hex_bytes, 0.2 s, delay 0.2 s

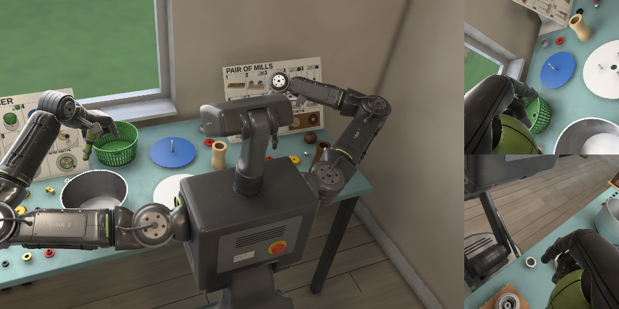R 163 872 979, 19 96 -19, -72 1 -69, 45, tips 15 5 124, 15 88 126, 6 43 74, -10 40 66, -21 39 60. L -319 781 872, -7 100 4, -52 0 -85, 72, tips 15 12 123, 16 -105 124, 6 -44 74, -10 -40 66, -21 -39 60. Base. Camera 1079, 4 67 74, 100 -6 0

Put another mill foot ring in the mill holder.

6A37F680C752829A9E85D80080080080080080080080080080080080080080080080080080080080080041B800800800800800800800800800800800800800800800800800800
